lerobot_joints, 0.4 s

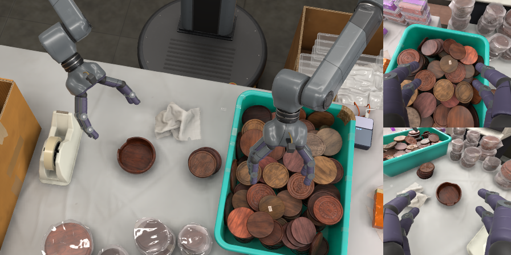R joints 72 68 -82 112 94 -36 71, 711 -160 146, 44 62 -65, 82 -57 0, 138, tips 22 -78 176, 22 78 176, -22 78 176, -22 -78 176. L joints 95 56 -97 80 -108 60 -51, 814 337 184, 55 9 -83, 17 -99 1, 125, tips 22 72 176, 22 -72 176, -22 -72 176, -22 72 176. Torso joints 572. Camera 1348 177 1550, -42 -7 -91, -19 98 1
{"right_j1.pos": 71.8, "right_j2.pos": 67.5, "right_j3.pos": -82.1, "right_j4.pos": 111.7, "right_j5.pos": 94.5, "right_j6.pos": -36.0, "right_j7.pos": 71.2, "right_grip.pos": 91, "right_thumb_x.pos": 22.1, "right_thumb_y.pos": -78.4, "right_thumb_z.pos": 175.9, "right_index_x.pos": 22.1, "right_index_y.pos": 78.4, "right_index_z.pos": 175.9, "right_middle_x.pos": -22.1, "right_middle_y.pos": 78.4, "right_middle_z.pos": 175.9, "right_ring_x.pos": -22.1, "right_ring_y.pos": -78.4, "right_ring_z.pos": 175.9, "left_j1.pos": 94.5, "left_j2.pos": 56.1, "left_j3.pos": -96.6, "left_j4.pos": 79.5, "left_j5.pos": -107.5, "left_j6.pos": 59.6, "left_j7.pos": -50.8, "left_grip.pos": 82, "left_thumb_x.pos": 22.1, "left_thumb_y.pos": 72.1, "left_thumb_z.pos": 176.0, "left_index_x.pos": 22.1, "left_index_y.pos": -71.8, "left_index_z.pos": 176.1, "left_middle_x.pos": -22.1, "left_middle_y.pos": -71.8, "left_middle_z.pos": 176.1, "left_ring_x.pos": -22.1, "left_ring_y.pos": 71.8, "left_ring_z.pos": 176.1, "t1.pos": 572.4}

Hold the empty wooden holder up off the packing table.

{"right_j1.pos": 63.7, "right_j2.pos": 68.5, "right_j3.pos": -87.2, "right_j4.pos": 113.3, "right_j5.pos": 79.0, "right_j6.pos": -7.3, "right_j7.pos": 83.1, "right_grip.pos": 91, "right_thumb_x.pos": 22.1, "right_thumb_y.pos": -78.5, "right_thumb_z.pos": 175.8, "right_index_x.pos": 22.1, "right_index_y.pos": 78.6, "right_index_z.pos": 176.3, "right_middle_x.pos": -22.1, "right_middle_y.pos": 78.6, "right_middle_z.pos": 176.3, "right_ring_x.pos": -22.1, "right_ring_y.pos": -78.6, "right_ring_z.pos": 176.3, "left_j1.pos": 94.5, "left_j2.pos": 56.2, "left_j3.pos": -96.6, "left_j4.pos": 79.7, "left_j5.pos": -107.6, "left_j6.pos": 59.6, "left_j7.pos": -50.8, "left_grip.pos": 83, "left_thumb_x.pos": 22.1, "left_thumb_y.pos": 72.4, "left_thumb_z.pos": 176.0, "left_index_x.pos": 22.1, "left_index_y.pos": -72.2, "left_index_z.pos": 176.0, "left_middle_x.pos": -22.1, "left_middle_y.pos": -72.2, "left_middle_z.pos": 176.0, "left_ring_x.pos": -22.1, "left_ring_y.pos": 72.3, "left_ring_z.pos": 176.0, "t1.pos": 572.5}
